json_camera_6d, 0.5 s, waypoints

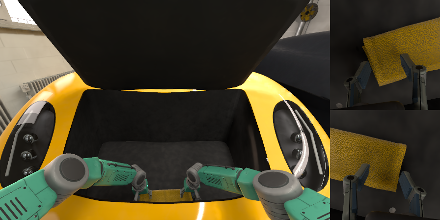R 128 483 757, -11 83 54, 99 8 8, 56. L -116 487 747, 10 83 55, 99 -11 -1, 56. Base. Head 0 26. Camera 1049, 0 -90 -44
{"right": {"position": [0.128, 0.483, 0.757], "rotation": [-0.029, -0.549, 0.836, 0.994, 0.077, 0.084], "gripper": 0.056}, "left": {"position": [-0.116, 0.487, 0.747], "rotation": [-0.055, -0.545, 0.837, 0.994, -0.112, -0.008], "gripper": 0.056}, "base": [0.000, 0.000, 0.000], "head": [0.002, 0.454]}

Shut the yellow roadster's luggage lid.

{"right": {"position": [0.143, 0.394, 0.696], "rotation": [-0.035, -0.542, 0.840, 0.998, 0.031, 0.061], "gripper": 0.056}, "left": {"position": [-0.129, 0.399, 0.687], "rotation": [-0.049, -0.542, 0.839, 0.997, -0.071, 0.013], "gripper": 0.056}, "base": [0.000, 0.000, 0.000], "head": [0.003, 0.455]}
